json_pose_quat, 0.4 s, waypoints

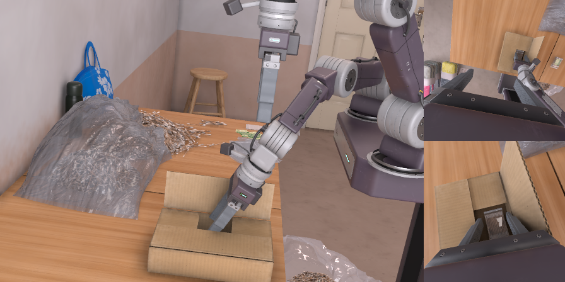R 460 226 63, 44 -6 -89, -1 -100 6, 62. L 390 401 413, 0 0 -100, 0 -100 0, 110. Camera 427 1375 685, 5 -94 -34, -99 -9 10
{"right": {"position": [0.460, 0.226, 0.063], "rotation": [0.030, 0.973, 0.003, 0.228], "gripper": 0.062}, "left": {"position": [0.390, 0.401, 0.413], "rotation": [0.001, 1.000, 0.000, -0.001], "gripper": 0.110}}

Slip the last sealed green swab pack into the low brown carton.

{"right": {"position": [0.444, 0.230, 0.131], "rotation": [0.030, 0.976, 0.004, 0.216]}, "left": {"position": [0.389, 0.401, 0.414], "rotation": [0.000, 1.000, 0.000, -0.001]}}
